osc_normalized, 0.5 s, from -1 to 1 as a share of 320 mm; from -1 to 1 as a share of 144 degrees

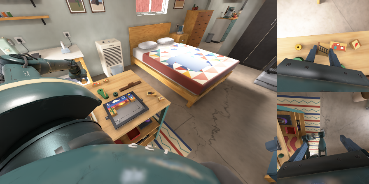R 355 -216 319, 0 0 -100, 0 -100 0, 110. L 287 816 95, 23 34 -91, 83 -56 1, 39. Base. Head 39 44. Camera 92 53 570, 56 46 -69, 64 -77 0

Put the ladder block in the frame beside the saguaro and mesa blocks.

[0.000, 0.000, 0.000, 0.000, 0.000, 0.000, -1.00, 0.000, 0.000, 0.000, 0.000, 0.000, 0.000, 0.48, 0.240, -0.127, 0.027, 0.000, 0.000]
